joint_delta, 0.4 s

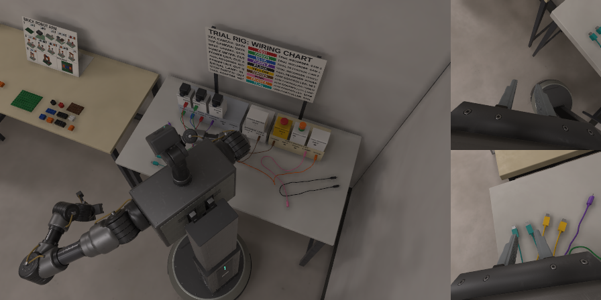R joints 21 24 -46 102 -36 -59 63, 515 -108 115, 52 26 -82, 44 -90 -1, 34. L joints 36 67 -56 131 -66 -36 111, 392 342 209, 34 -16 -93, -42 -91 0, 36. Torso joints 927. Base. Camera -461 199 1874, 38 -29 -88, -63 -78 -1

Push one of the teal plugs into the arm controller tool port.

R538423447357522535434500 L500500500501499499501500 B500500500
